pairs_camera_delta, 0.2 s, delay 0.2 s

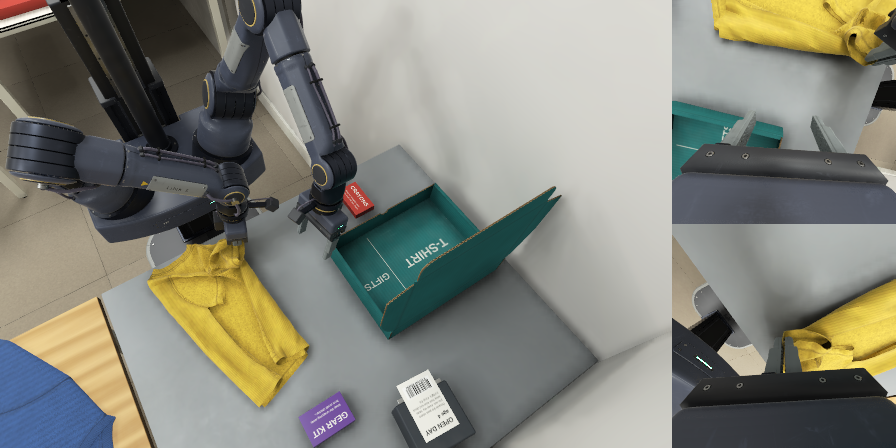R -245 38 1047, -13 53 84, 24 84 -49, 3. L -49 39 975, -20 65 73, -67 -64 38, 80. Base. Camera 985, 0 -51 -86

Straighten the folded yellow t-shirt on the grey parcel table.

R: position x=+10 y=-4 z=+19 rotation rx=-0.2 ry=-0.3 rz=+0.2 grip=-1 | L: position x=+4 y=-1 z=+0 rotation rx=+0.0 ry=+0.1 rz=+0.0 | base forward=+0 left=+0 turn_left=+0.0
